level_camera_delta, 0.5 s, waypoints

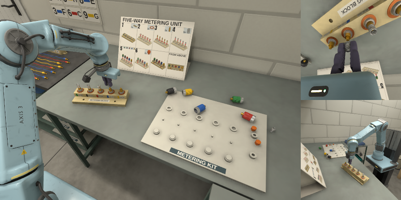R -234 502 635, 1 100 1, -91 0 42, 12. Base. Camera 599, -4 70 71, 100 5 0

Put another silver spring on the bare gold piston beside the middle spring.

R501509499501500500498 B500500500
